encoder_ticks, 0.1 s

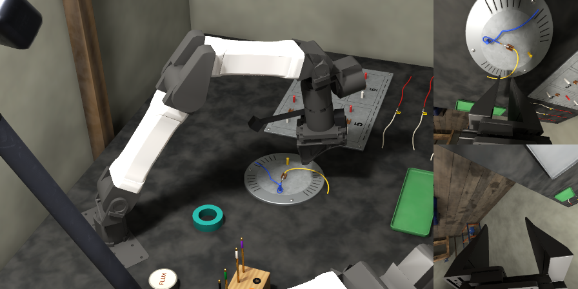R joints -9 -40 139 37 82 5, 300 -307 123, 70 4 -72, 11 98 16, 75. L joints 15 36 69 66 91 -26, 480 214 67, 16 -3 -99, 64 77 8, 22. Camera -276 -746 1017, 39 70 -60, 85 -53 -5
1951,1598,3626,2473,2977,2101,75,2213,2459,2827,2800,3081,1755,22

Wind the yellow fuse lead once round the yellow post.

1951,1598,3626,2473,2977,2101,75,2244,2557,2689,2891,3096,1543,22
